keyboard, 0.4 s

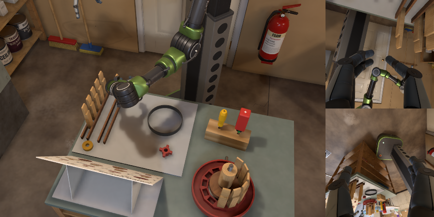R -395 1002 1430, 29 95 -11, 67 -12 73, 126, tips 0 -75 146, 12 74 147, -12 74 147. L -162 1005 916, 17 56 81, -99 9 15, 26, tips 0 22 146, 12 -21 147, -12 -21 146. Base. Camera 1233, 0 80 60, 100 0 0

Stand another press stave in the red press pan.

L> a37 f28 w54 i3 e6 j1 x1
